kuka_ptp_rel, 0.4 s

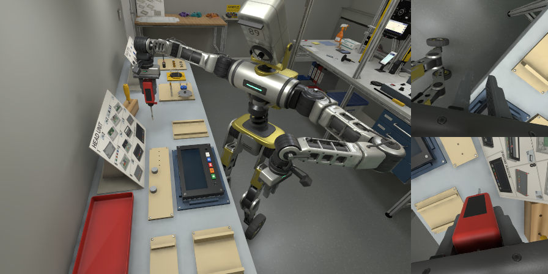R joints 109 74 -88 103 -80 109 -14, 390 -380 1145, 0 0 -100, 71 -71 0, 42. L joints 89 69 -85 118 91 -94 -52, 380 290 1033, 0 0 -100, 98 -20 0, 21. Torso joints 470. Base. Camera 877 424 1645, -57 -51 -64, -70 72 5

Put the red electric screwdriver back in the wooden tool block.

R: PTP_REL {A1 -0.84, A2 3.14, A3 1.32, A4 -14.73, A5 -6.38, A6 2.51, A7 -17.56}
R: GRIP(31.9)
